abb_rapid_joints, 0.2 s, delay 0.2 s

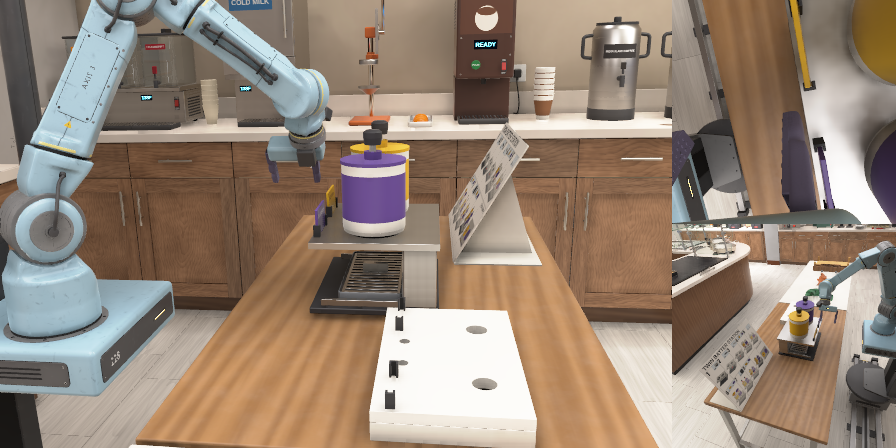R joints -46 22 -26 110 36 59 62, 465 287 232, 0 51 -86, 100 0 0, 72. Torso joints 477. Base. Camera 693 -954 477, -14 95 -26, 99 14 -3
MoveAbsJ [-45.6,21.6,-26.1,110.1,35.9,58.9,62.1], vmax, fine, tool0;
g_MoveTo 72.0;
Set_torso [476.8];
Set_base [0.0,0.0,0.0];

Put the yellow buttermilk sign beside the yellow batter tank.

MoveAbsJ [-43.2,10.1,-28.2,122.9,31.5,58.0,58.4], vmax, fine, tool0;
Set_base [-0.1,0.2,0.0];
